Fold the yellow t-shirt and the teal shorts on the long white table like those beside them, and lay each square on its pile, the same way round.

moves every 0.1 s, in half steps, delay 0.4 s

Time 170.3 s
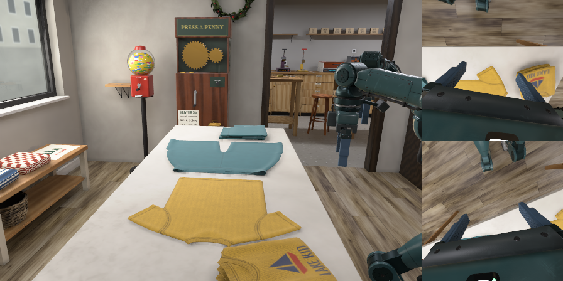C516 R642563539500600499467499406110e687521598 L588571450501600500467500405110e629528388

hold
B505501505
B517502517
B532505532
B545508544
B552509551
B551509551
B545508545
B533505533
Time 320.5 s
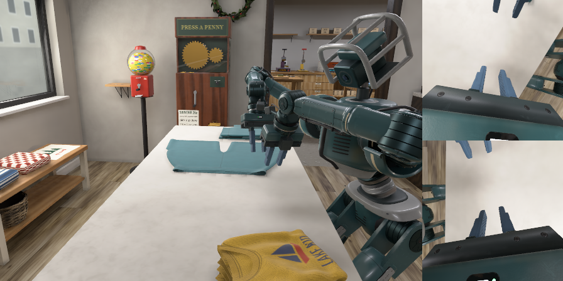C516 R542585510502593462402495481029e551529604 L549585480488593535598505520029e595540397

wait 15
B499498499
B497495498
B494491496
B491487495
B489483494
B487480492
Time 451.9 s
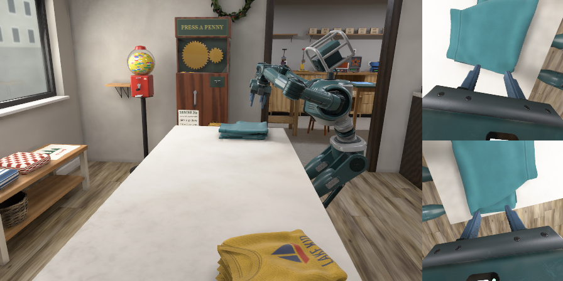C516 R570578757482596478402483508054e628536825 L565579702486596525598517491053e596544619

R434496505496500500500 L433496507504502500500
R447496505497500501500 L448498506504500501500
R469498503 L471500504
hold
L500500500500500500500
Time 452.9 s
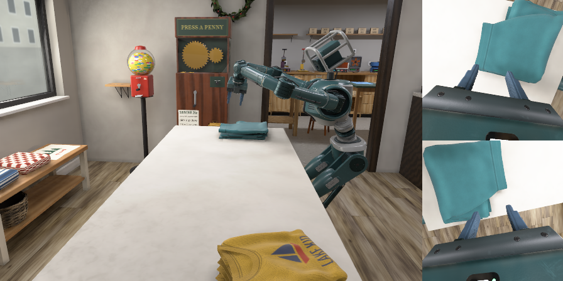C516 R540575760484594471401486508059e613539809 L535575705490594532599514491060e589545634

R546512496507502498500 L545512496494498500500
R553516495509502499497 L552516492494500500500
R560518495509502499500 L559520492493500502500
R566522495507502498500e529490530 L564522495491500501497
R568528496509502499500 L566526495489498500500
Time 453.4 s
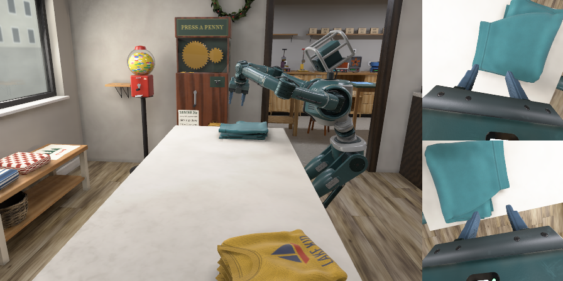C516 R543576759484595472401486508059e615539812 L538576704489595530599514491057e590545632

R569530494509502499497 L569530494489498500500
R573534494510502497500 L573534494490500498500
R578538493510500495500 L576538493491500496496
R579542494510500495500 L578542493491500496500e509496488
R576544493510502495496 L575544494490498498500e505498491
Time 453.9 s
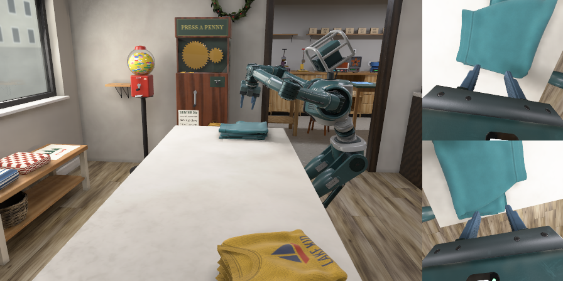C516 R558581758484596479401486509056e622537820 L553581703488596524599514491054e593545624

R564546495508502495500 L564546495490498498500e500502500
R549548495508502497500 L547548494491500496500e495512502
R531548497508502497500 L529546498493500497500e493512508
R515546499505500498500 L513546501494500498497
R504544500e491510496 L504544500496500499497
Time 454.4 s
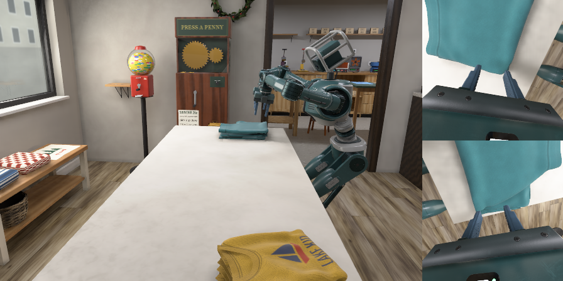C516 R578591756486598488401487509049e627537825 L573591701489598515599513491050e595545620

R500538500501500498500 L500540500
R500522500 L500524500
R500508500
hold
hold
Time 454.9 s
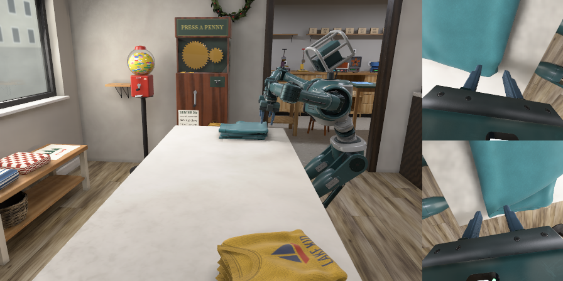C516 R588605755488599495401489510049e626539825 L582605700490599507599510490047e594549621

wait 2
R498514499 L500514500
R498528499 L500528500
R500532500 L500532500
R502528501 L500528500
R502524501 L500524500
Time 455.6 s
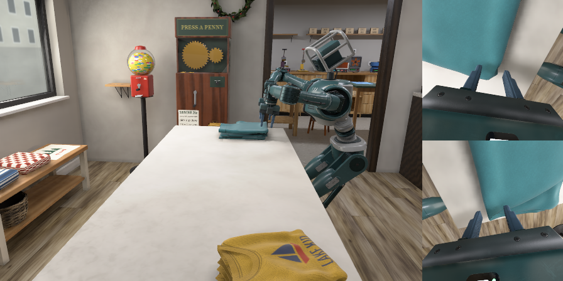C516 R588608755489599495401490510049e625540825 L583608700490599507599510490047e593550621

R500520500 L500520500
R500514500 L500514500
R500510500 L500510500
L500510500
hold
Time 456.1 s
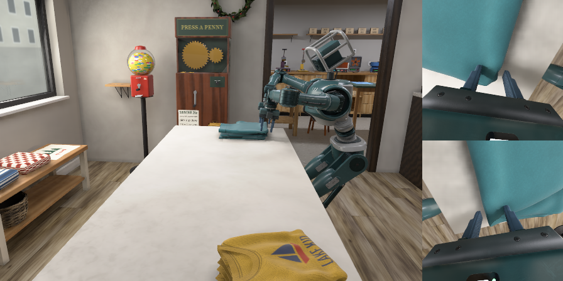C516 R588615755489599495401490510049e623544824 L582616700490599507599510490047e592554621

hold
R497502501500500500496 L500506500501500498497
R496502500500500500491 L497504501500500500492
R496502500500500500500 L496504500
R496502500499500502494 L496506500500500500495
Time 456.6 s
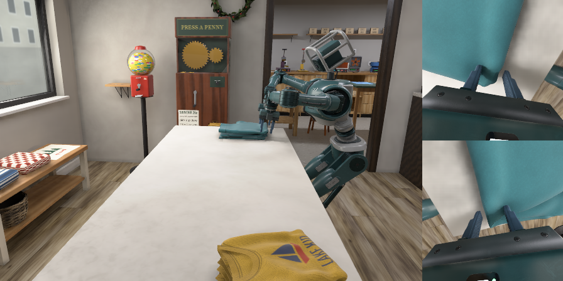C516 R588617755488599495401489510049e623545824 L582617700489599507599511490047e592555621

R496502500501500503500 L496504500
R496502500501500503495 L497506501500500500494
R494502500 L496506500
R496502500500500500495 L496506500500500500495
R494502500 L496506500
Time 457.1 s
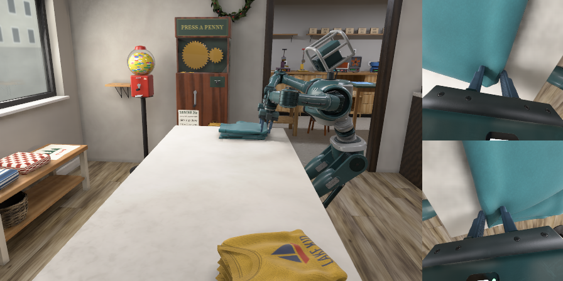C516 R587617755487599495401487510034e623545825 L581617700487599507599513490035e592555621

R493502502501500498495 L496506500501500498494
R491502501 L494506500
R492504499500500500494 L494506500499500497494
R491504501 L494506500
R493504502500500500493 L494508500498500499493
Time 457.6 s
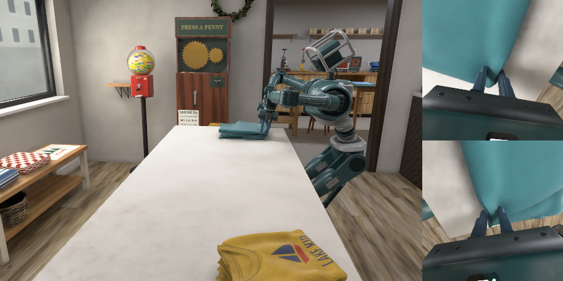C516 R586617755485599495402486510025e623545824 L580617700486599508598515491025e592555622

R491504501500500500493 L492508499500500500493
R491504501500500500495 L491508501
R493504502500502500495
L494508500
R496504500500500500500
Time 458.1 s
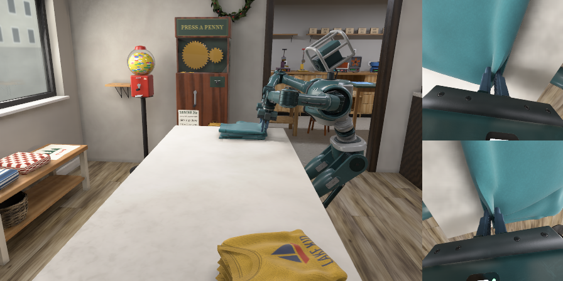C516 R584617755485599495401486509010e622545824 L579616701487599507599514490009e592555622

hold
hold
R489490502498500506500 L487494499502500505500
R480476503496500511500 L480480501506500511500
R475466503495500518500e516486508 L476468501509502516500
R473462503497498520500e518482509 L473460503508502518500
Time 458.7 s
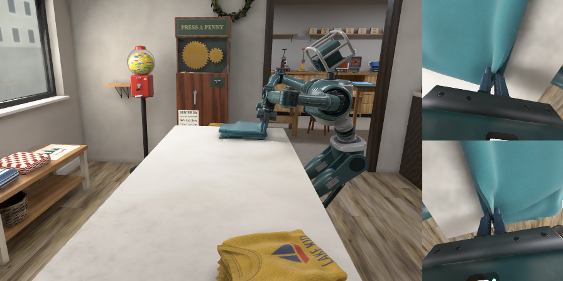C516 R584617755485599495401486509008e622545824 L578616701487599508599514490008e592555622

R469458503497498520500e516484508 L469458503505500519500
R463456503497498520500 L464456504505500519500
R456456503498498521500 L458454503507500522500
R454454504498498523500 L454454504507500522500
R451450505498500523500 L451452505505500521500e506476500
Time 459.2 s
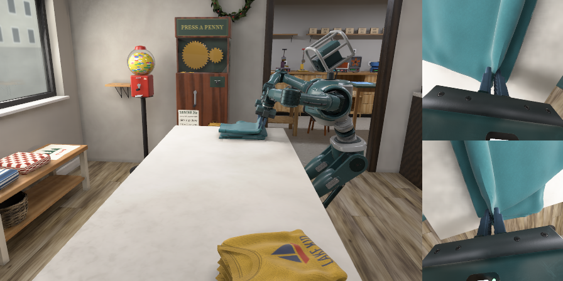C516 R579610756474596492404475509008e625543826 L573610701477596513596524490008e594553619

R447450505501500520500 L449450504501500520500e503478503
R445450505503498520500 L447448505501500520500e500484504
R443448504501500520500 L443446504501500520500e499486508
R443444504501500520500 L443442504501500520500e501482509
R443442504501500520500 L443442504501500520500
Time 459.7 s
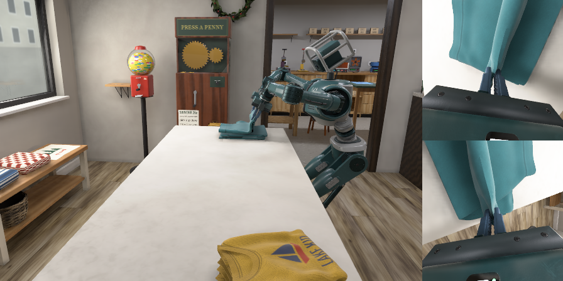C516 R567598757456589490410457509008e628540827 L562598702459589518590543492008e596548618

R443436504501500520500 L445438505501500520500
R445430505502500518500 L448430506502500518500
R447426503502500518500e496476483 L449426504502500516500
R449426504502500518500e496476481 L449426504502498516500
R447432503502498516500e493482480 L449432504502498516500
